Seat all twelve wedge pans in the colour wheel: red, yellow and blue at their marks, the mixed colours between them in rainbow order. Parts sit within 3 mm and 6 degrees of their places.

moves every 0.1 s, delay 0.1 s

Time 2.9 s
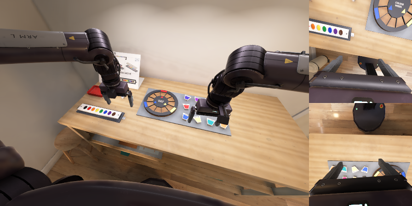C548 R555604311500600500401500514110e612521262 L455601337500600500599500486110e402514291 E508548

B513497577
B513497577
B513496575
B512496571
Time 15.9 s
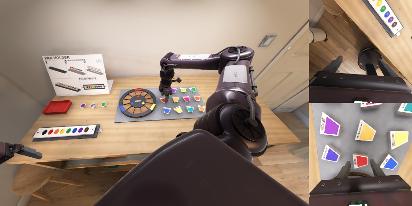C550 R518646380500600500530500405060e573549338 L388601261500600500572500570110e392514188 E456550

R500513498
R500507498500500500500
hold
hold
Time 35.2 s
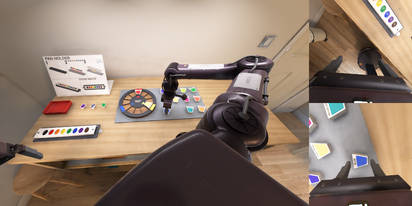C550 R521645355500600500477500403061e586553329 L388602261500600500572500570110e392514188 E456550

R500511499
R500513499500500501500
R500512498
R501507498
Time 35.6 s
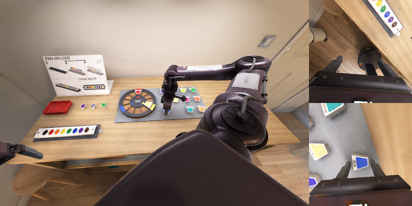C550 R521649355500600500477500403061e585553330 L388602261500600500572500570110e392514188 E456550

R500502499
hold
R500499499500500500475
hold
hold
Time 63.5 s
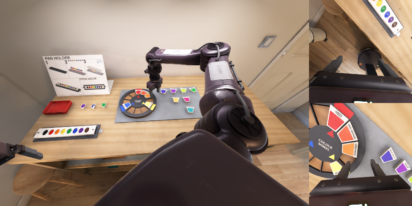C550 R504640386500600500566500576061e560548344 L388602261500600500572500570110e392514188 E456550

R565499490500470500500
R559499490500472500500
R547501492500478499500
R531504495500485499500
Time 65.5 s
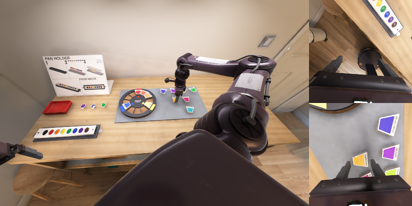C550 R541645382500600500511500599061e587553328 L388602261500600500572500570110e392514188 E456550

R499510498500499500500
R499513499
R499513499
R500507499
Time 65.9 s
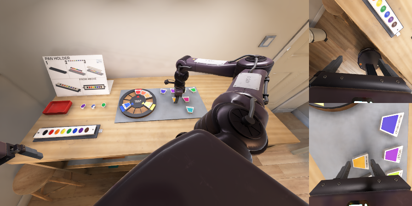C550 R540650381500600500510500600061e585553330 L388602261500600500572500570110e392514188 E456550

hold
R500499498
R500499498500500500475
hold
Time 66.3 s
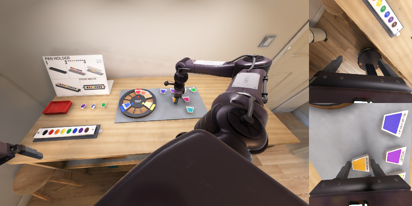C550 R540651381500600500510500600061e585553330 L388602261500600500572500570110e392514188 E456550

hold
hold
hold
hold
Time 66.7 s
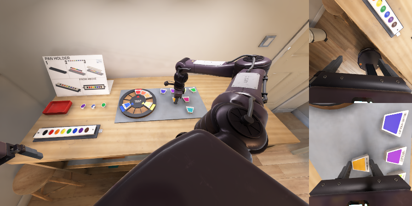C550 R540651381500600500510500600049e585553330 L388602261500600500572500570110e392514188 E456550

hold
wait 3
R500492499
R500485499
R499481498500501500500
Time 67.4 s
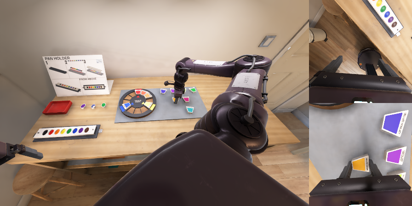C550 R540649381500600500510500600049e586553329 L388602261500600500572500570110e392514188 E456550

R496479498500503500500
R487480498500510499500
R475484497500519499500
R461490497500530500500
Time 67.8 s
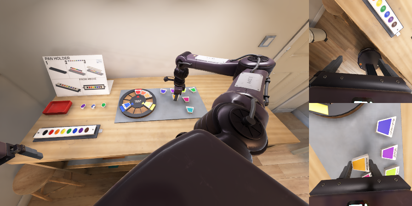C550 R536641381500600500521500598049e584552331 L387601261500600500572500570110e392514188 E456550

R451495496500539500500e470491521
R444497495500544500500e462488523
R442498495500547500500
R444499495500546500500
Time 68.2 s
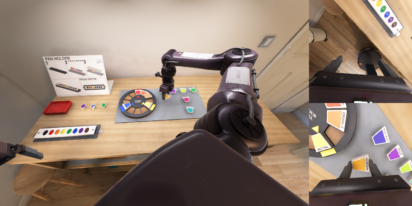C550 R517640380500600500567500574049e573549338 L387602261500600500572500570110e392514188 E456550

R447500494501543501500
R458500495501535500500
R471501496500525500500
R484502498500514501500
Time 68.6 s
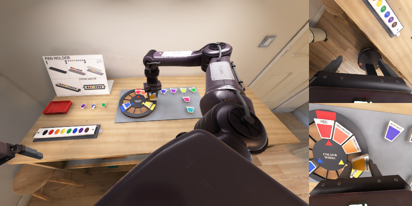C550 R493640378501600500599499516049e554549345 L388602261500600500572500570110e392514188 E456550

R494502499
R499501499500501500500
hold
hold
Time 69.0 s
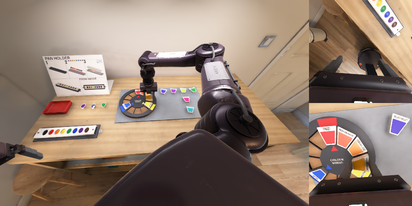C550 R490641378500600500600500507049e552549346 L388601261500600500572500570110e392514188 E456550

hold
R501501498
R502503498
R502506499
R501508499
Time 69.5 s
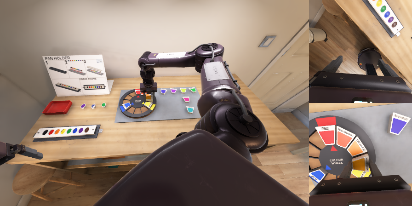C550 R490642378500600500600500507049e552549346 L388602261500600500572500570110e392514188 E456550

R500507499
R500506499
R501506499
R501505499
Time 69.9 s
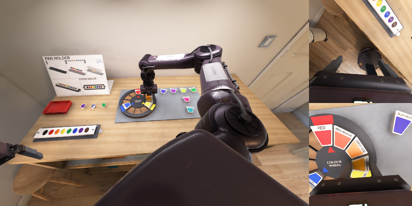C550 R490646378500600500600500507049e552551346 L388602261500600500572500570110e392514188 E456550

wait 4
R500500498500500500512
hold
hold
hold
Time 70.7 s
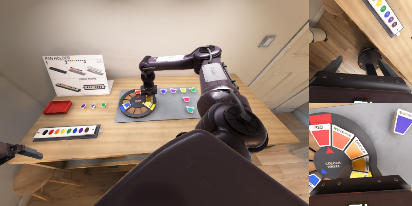C550 R490647378500600500600500507049e551551346 L388602261500600500572500570110e392514188 E456550

hold
hold
R500498499
R501493499
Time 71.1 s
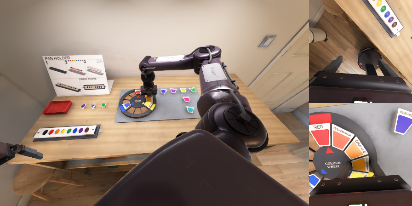C550 R490647378500600500600500507061e551551346 L388602261500600500572500570110e392514188 E456550

R501487499
R501484499
R503484500500499500500
R511487504500494500500
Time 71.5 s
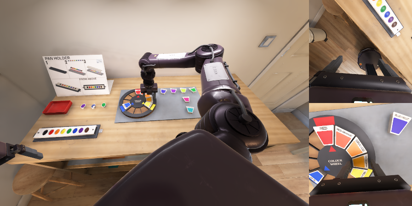C550 R491642378500600500600500507061e553550346 L388602261500600500572500570110e392514188 E456550

R521491508501488500500e511493497
R534496513500481500500
R544498518500475500500
R554500523500469500500
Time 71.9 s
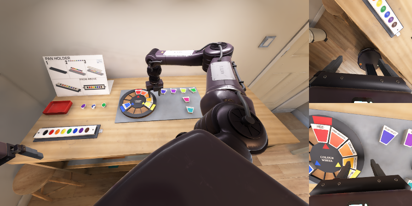C550 R502640383500600500595500530061e559548344 L388602261500600500572500570110e392514188 E456550

R560500526500465500500
R562499526500464500500
R562499526501464500500
R560499526501464500500
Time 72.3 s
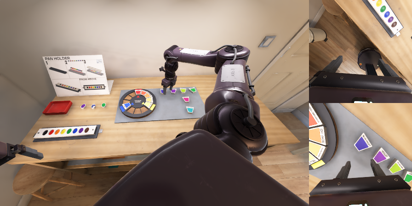C550 R532640396500600500562500579061e572549338 L388602261500600500572500570110e392514188 E456550

R558498525500465499500
R549498521500470499500
R540499516501476500500
R528502511501483500500
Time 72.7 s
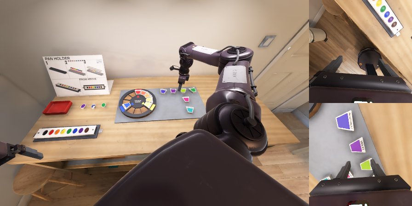C550 R554640407499600500521500598061e573550338 L388602261500600500572500570110e392514188 E456550

R517504506501489499500
R507507502e491498503
R502509499500499500500
R499507498
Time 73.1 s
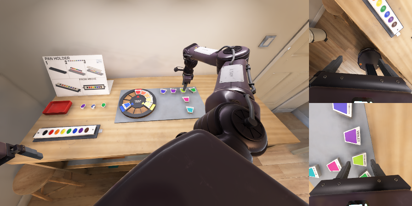C550 R559642409500600500511500599061e571549339 L387602261500600500572500570110e392514188 E456550

R500505498
R500502498
hold
hold
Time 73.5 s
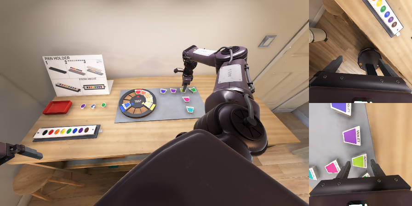C550 R559645409500600500511500599061e570550339 L388601261500600500572500570110e392514188 E456550

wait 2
R500501497
R501503496500501500500
R502505496500502500500
R501507497
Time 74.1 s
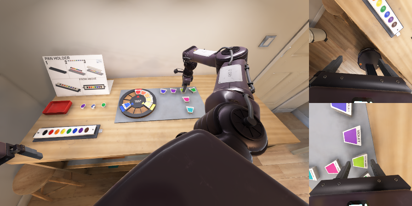C550 R559646408500600500512500599061e571550339 L388601261500600500572500570110e392514188 E456550

R501510497
R500511498
R500506498
hold
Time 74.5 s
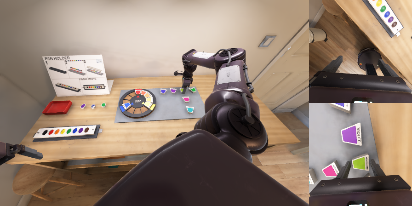C550 R559650408500600500513500599061e570551339 L388601261500600500572500570110e392514188 E456550

hold
R500499498500500500475
hold
hold
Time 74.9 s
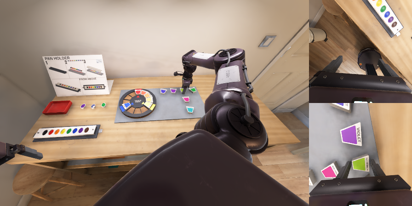C550 R559651408500600500513500599061e570552340 L388601261500600500572500570110e392514188 E456550

R500499499
hold
hold
hold
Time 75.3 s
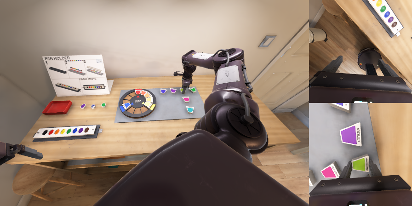C550 R559651408500600500513500599049e570552340 L388601261500600500572500570110e392514188 E456550

hold
R500492498
R500485498
R500480497501501500500
R498478496500502500500
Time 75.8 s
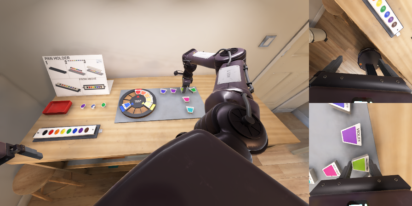C550 R559648408500600500513500599049e571551339 L388601261500600500572500570110e392514188 E456550

R492480493500507500500
R483484489500514500500
R474490482500523500500
R465495477500530500500
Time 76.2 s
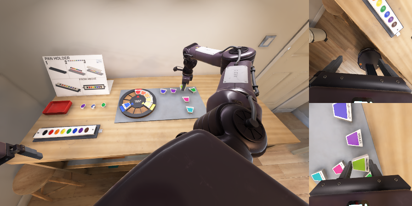C550 R554640404500600500529500596049e576549336 L387601261500600500572500570110e392514188 E456550

R459498473500536500500
R454499470500540500500
R452499468500543500500
R452498468499543501500
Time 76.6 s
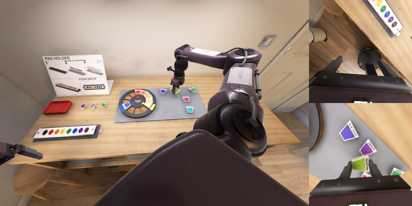C550 R538639394500600501571499571049e577550335 L387601261500600500572500570110e392514188 E456550

R452498469500543501500
R452499469500543500500
R452499469500543500500
R451499469500543501500e474496512
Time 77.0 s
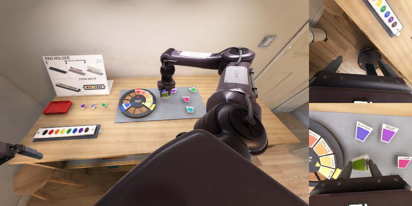C550 R516639381501600501599499513049e573550338 L388601261500600500572500570110e392514188 E456550

R452499468500543501500e471496512
R453498469500542500500e468498513
R458499472499539500500e466495511
R463500475499534501500e467494508
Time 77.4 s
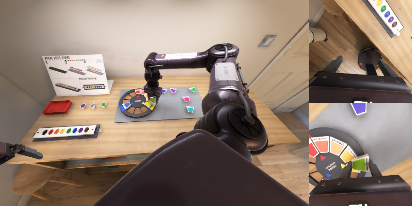C550 R492640366500600500582500443049e557549344 L388602261500600500572500570110e392514188 E456550

R472501482500526501500e474495505
R481501487500518500500e480496504
R490501492500510500500e486498503
R497503496500504500500e491498501
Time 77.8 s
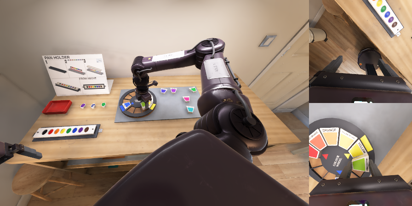C550 R482640359500600500559500419049e550546346 L388601261500600500572500570110e393513188 E456550

R500502499e495499500
Re499502501
hold
hold
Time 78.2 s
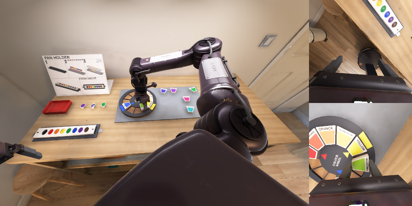C550 R481642358500600500556500417049e549547346 L388602261500600500572500570110e392514188 E456550

R501502499
R502503499
R502507499
R501509499
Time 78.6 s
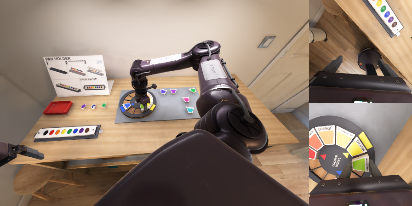C550 R481644358500600500556500417049e549548346 L388603261500600500572500570110e392514188 E456550

R501508499
R500506499
R500506499
R501505499
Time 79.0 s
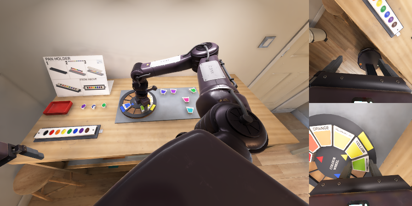C550 R481647358500600500556500417049e548549346 L388603261500600500572500570110e392514188 E456550

R501502499
hold
R501501499500500500500
hold
R501501499500500500512
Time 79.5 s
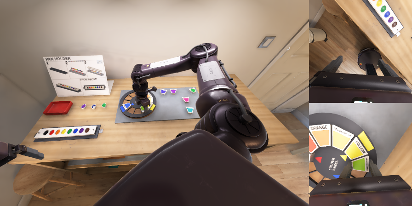C550 R481648358500600501556500417049e548550347 L388603261500600500572500570110e392514189 E456550

hold
hold
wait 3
R500499499
R500494499
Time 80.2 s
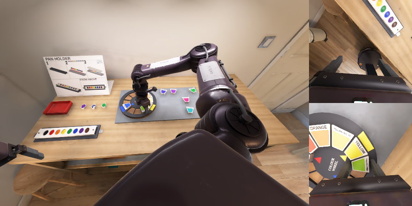C550 R481649358500600500556500417061e548550346 L388603261500600500572500570110e392514188 E456550

R500488499
R501484500
R504484500
R510487504
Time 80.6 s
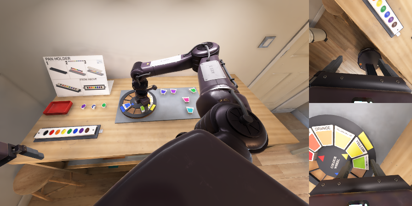C550 R481644358500600500556500417061e550548346 L388603261500600500572500570110e392514188 E456550

R519491509500501500500
R530495514500502500500
R540498519500503500500
R549500523500503500500
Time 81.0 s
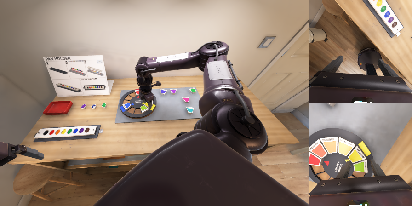C550 R489640363500600500555500416061e557548345 L388603261500600500572500570110e392514188 E456550

R555500526500503500500e534501486
R557499527500503500500e530501486
R556498527500504500500
R556499527500504500500
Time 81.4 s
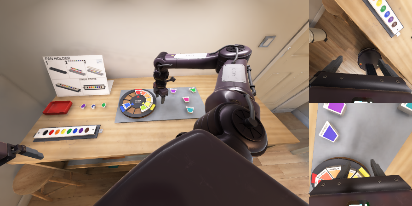C550 R512640374500600500551500414061e573549338 L388602261500600500572500570110e392514188 E456550

R556500527500503499500
R555499527501503499500
R555499527501504500500
R555499527500504500500
